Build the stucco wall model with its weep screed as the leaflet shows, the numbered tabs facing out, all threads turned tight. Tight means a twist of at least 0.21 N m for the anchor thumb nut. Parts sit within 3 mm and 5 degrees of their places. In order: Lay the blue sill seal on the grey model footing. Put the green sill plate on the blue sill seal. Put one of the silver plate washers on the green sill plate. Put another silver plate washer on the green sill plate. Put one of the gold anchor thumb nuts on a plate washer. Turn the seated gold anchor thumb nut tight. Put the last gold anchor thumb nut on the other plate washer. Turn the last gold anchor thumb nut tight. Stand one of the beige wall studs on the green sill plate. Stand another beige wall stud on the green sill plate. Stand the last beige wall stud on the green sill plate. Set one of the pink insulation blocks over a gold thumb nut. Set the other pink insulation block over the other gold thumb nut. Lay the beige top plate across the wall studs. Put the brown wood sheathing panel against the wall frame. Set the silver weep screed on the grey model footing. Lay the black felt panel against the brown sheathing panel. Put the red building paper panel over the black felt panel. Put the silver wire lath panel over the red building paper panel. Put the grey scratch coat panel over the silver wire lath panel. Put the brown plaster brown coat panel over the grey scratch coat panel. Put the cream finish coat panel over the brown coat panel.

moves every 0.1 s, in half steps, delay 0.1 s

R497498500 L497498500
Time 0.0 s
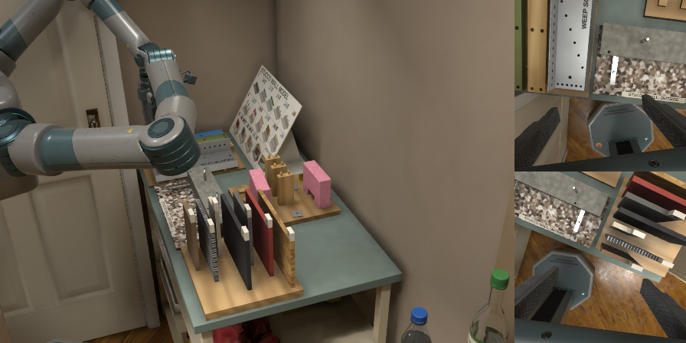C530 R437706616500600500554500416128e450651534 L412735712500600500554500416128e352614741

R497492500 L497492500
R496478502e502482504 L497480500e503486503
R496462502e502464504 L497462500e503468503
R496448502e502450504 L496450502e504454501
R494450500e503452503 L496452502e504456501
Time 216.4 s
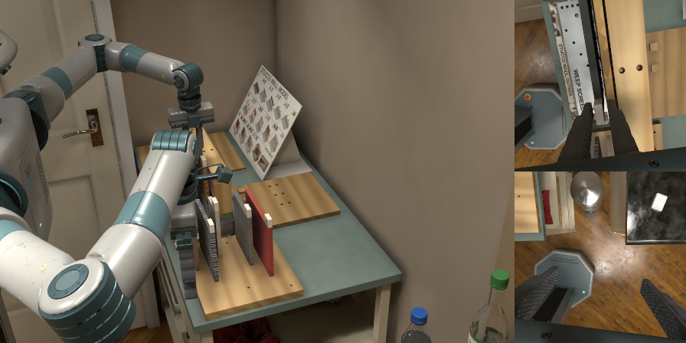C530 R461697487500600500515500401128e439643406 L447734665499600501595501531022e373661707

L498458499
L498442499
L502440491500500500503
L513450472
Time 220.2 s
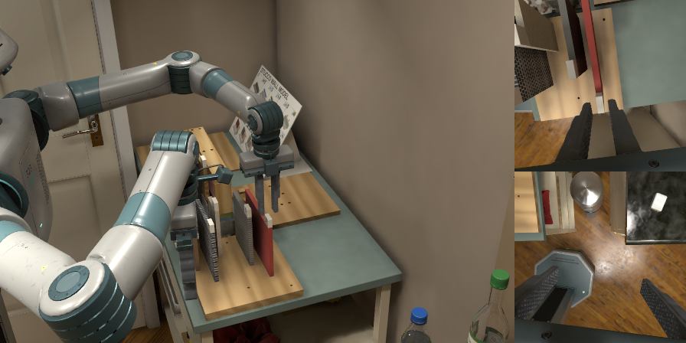C530 R461697486500600500515500401128e439643406 L501731588500600501595500531025e445658653

L496532502498502499500
L496544502
L496546502
L497540500
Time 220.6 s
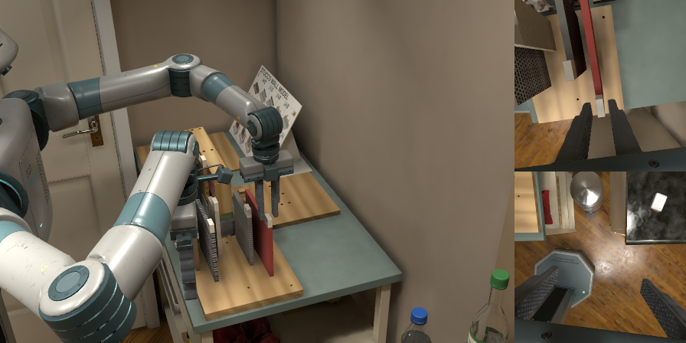C530 R461697486500600500515500401128e439643406 L500736588500600500595500530025e445660653

L497524500
hold
hold
hold
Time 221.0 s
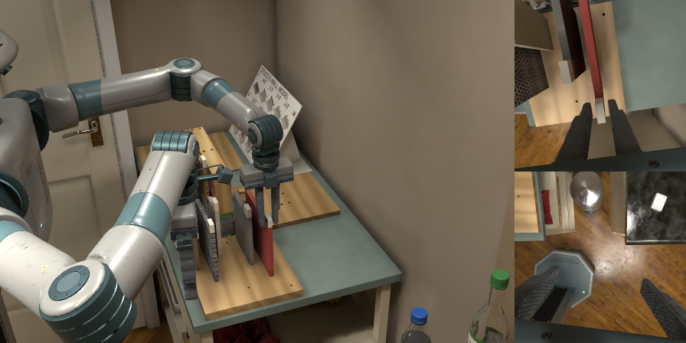C530 R461697486500600500515500401128e439643406 L500740588500600500595500530025e445663653

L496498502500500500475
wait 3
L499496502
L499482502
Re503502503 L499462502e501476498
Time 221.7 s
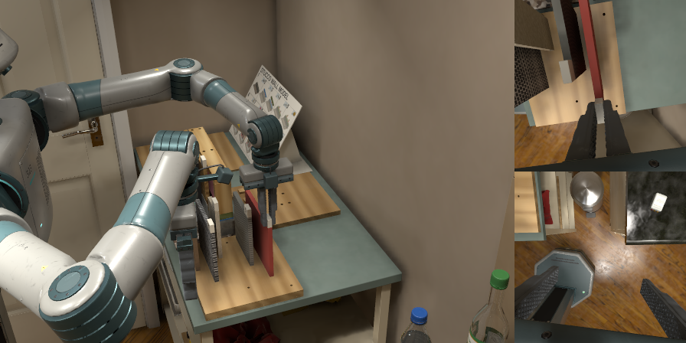C530 R461697486500600500515500401128e439643406 L500740588500600500595500530011e445663653

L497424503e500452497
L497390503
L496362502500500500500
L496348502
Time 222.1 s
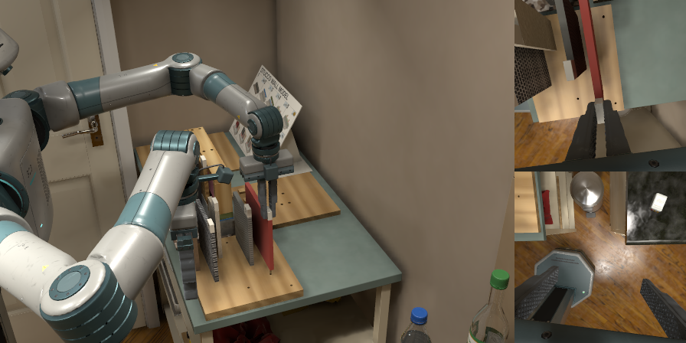C530 R461697487500600500515500401128e439643406 L501732588500600500595500530012e445658653

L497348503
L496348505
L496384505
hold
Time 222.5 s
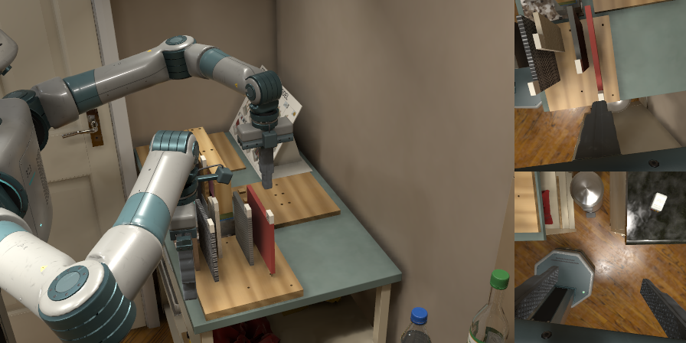C530 R461697486500600500515500401128e439643406 L501709588500600500595500530000e444646653

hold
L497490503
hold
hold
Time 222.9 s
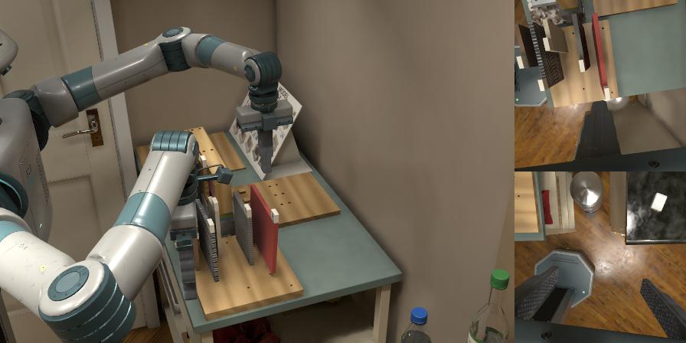C530 R461697486500600500515500401128e439643406 L500701589500600500595500530000e443641652

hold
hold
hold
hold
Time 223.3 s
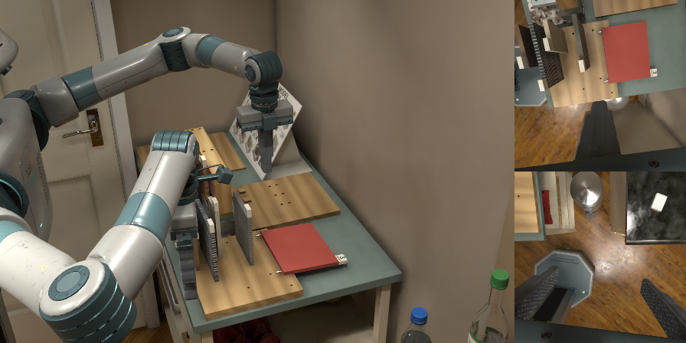C530 R461697486500600500515500401128e439643406 L500701589500600500595500530000e443641652

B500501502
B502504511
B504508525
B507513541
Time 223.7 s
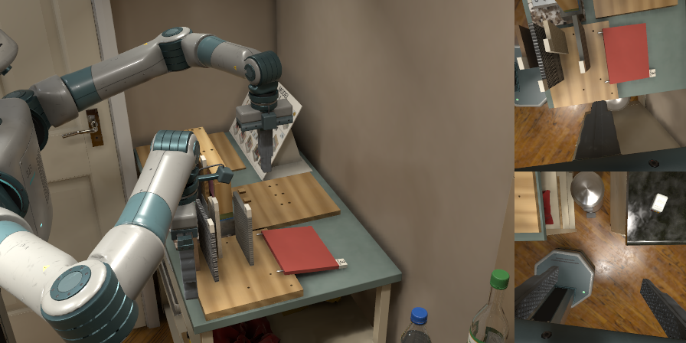C530 R462697488500600500516500401128e440643407 L500701590500600500595500531000e442641653

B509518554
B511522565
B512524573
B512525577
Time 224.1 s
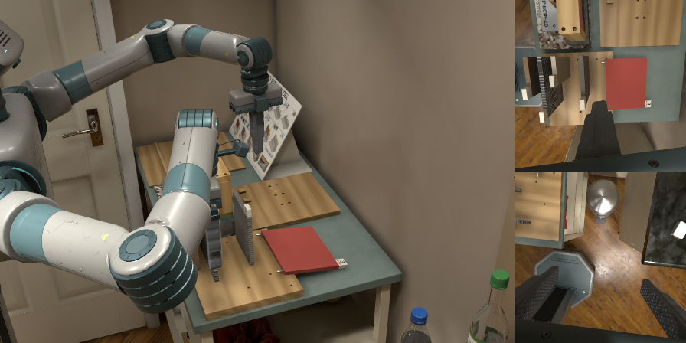C530 R470697513500600500530500404128e461642430 L494701620500600500590500544000e427641674

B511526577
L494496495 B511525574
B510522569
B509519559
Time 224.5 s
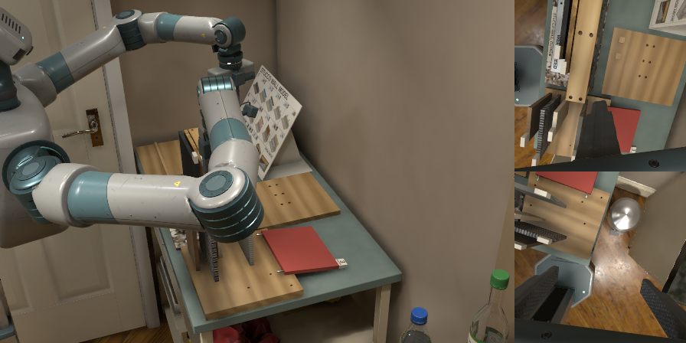C530 R476697552500600500549500413128e484643469 L476701662500600500578500562000e399641700

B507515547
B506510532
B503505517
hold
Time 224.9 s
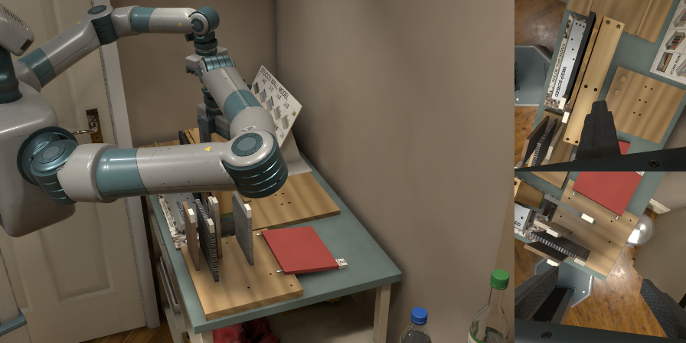C530 R474697579500600499561500421128e495643496 L459701687500600499569500573000e378641713

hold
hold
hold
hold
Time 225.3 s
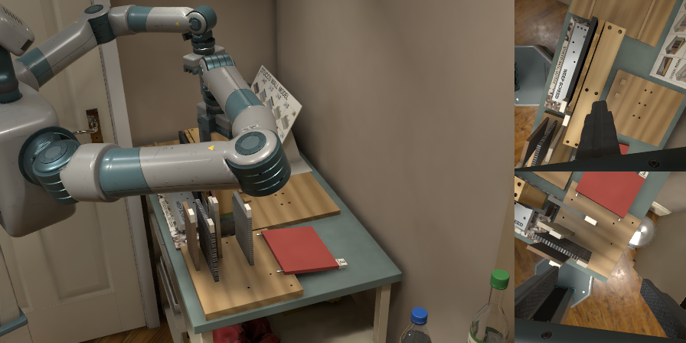C530 R475697579500600500562500421128e495643498 L458701687500600500568500573000e377641714

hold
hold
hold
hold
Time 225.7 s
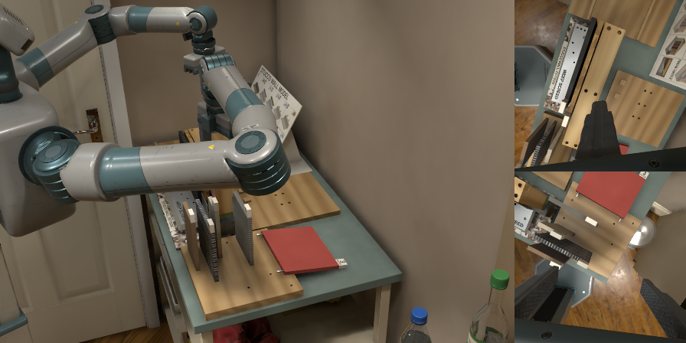C530 R475697580500600500562500421128e496643498 L458701688500600500568500573000e377641714

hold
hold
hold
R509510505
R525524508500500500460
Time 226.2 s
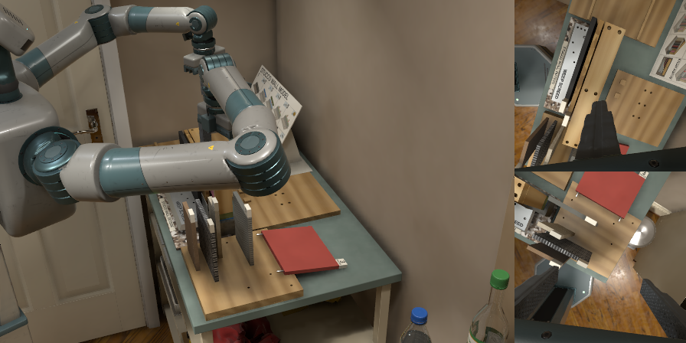C530 R475697579500600500562500421128e495643498 L458701687500600500568500573000e377641714

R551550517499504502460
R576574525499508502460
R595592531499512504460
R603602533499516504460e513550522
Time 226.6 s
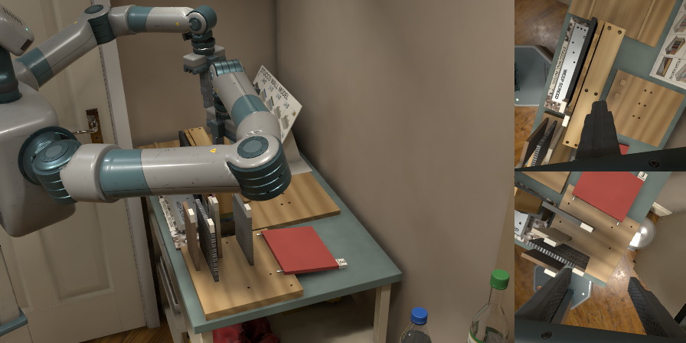C530 R481703581499600500561500421088e496646499 L458701687500600500568500573000e377641714

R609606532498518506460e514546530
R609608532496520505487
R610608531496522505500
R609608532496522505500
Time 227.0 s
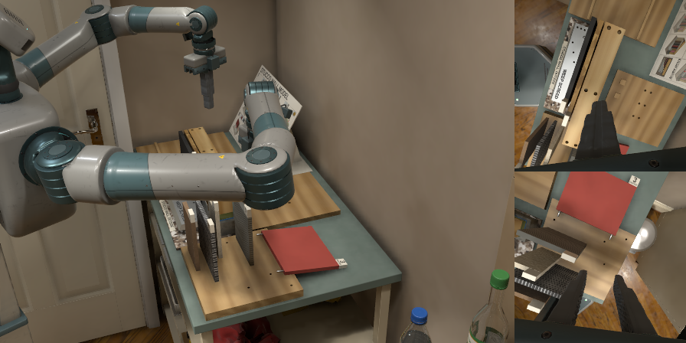C530 R497719586495600498554501416042e498654502 L458701687500600500568500573000e377641714

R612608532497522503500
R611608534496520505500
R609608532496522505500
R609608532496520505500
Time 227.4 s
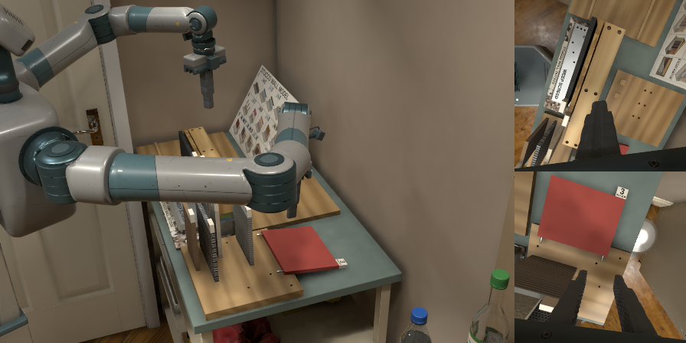C530 R515736591491600497544501410042e501661510 L458701687500600500568500573000e377641714

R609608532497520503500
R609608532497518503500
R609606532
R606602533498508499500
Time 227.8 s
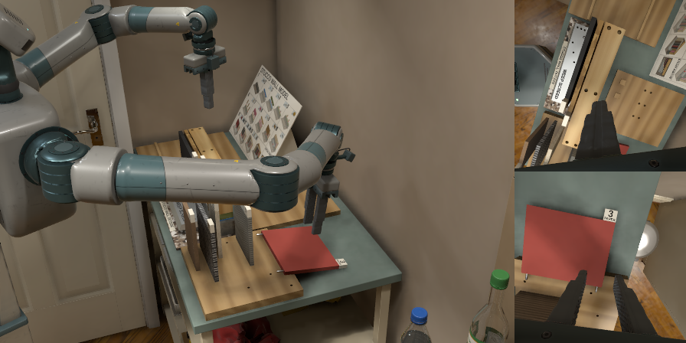C530 R532753596486599495534500406042e502670524 L458701687500600500568500573000e377641714

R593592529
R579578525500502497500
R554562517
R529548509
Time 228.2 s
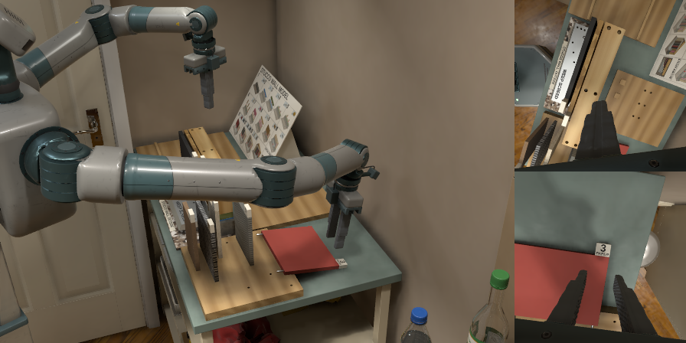C530 R547768600485599495531500405042e501680542 L458701688500600500568500573000e377641714

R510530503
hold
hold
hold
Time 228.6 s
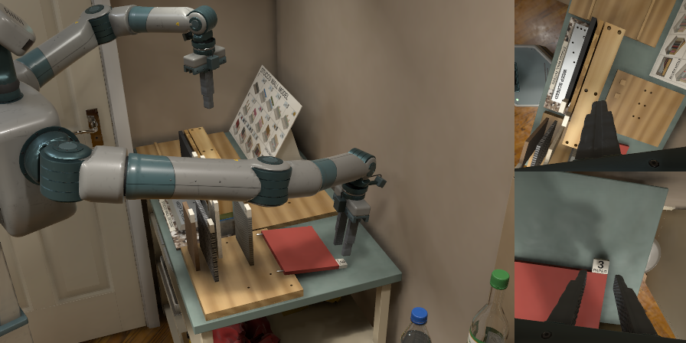C530 R551774601486599495531500405042e499684549 L458701688500600500568500573000e377641714

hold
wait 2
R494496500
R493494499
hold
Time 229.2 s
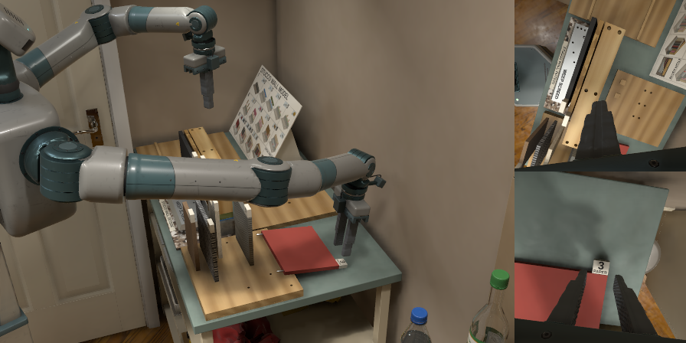C530 R551775602486599495531500405042e499684549 L458701688500600500568500573000e377641714

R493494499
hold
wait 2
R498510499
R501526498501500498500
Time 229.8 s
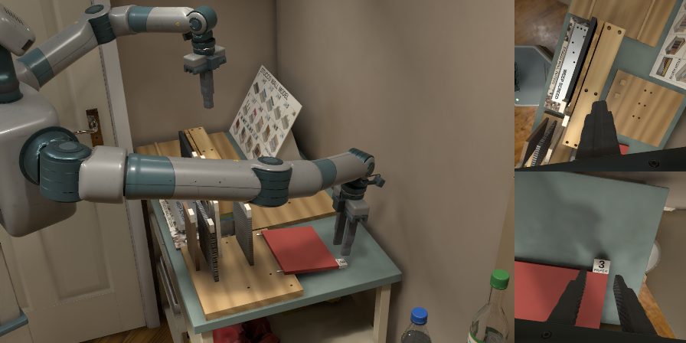C530 R551774602486599495531500405042e499684548 L458701688500600500568500573000e377641714

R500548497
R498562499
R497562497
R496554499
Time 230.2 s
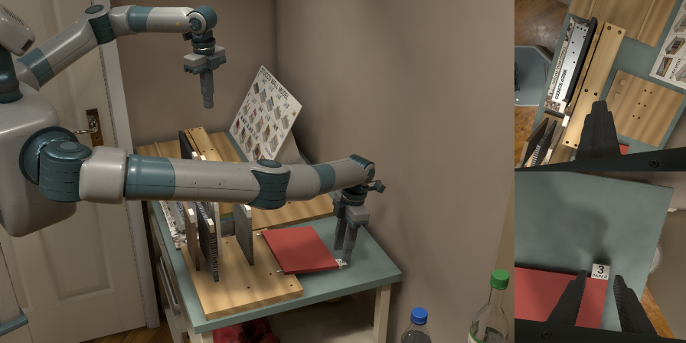C530 R551780601486599496531500405042e498688551 L458701688500600500568500573000e377641714

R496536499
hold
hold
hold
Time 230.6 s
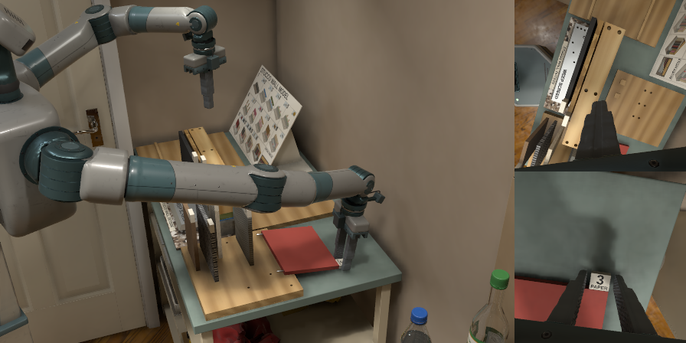C530 R551788602486599496531500405042e496692555 L458701688500600500568500573000e377641714

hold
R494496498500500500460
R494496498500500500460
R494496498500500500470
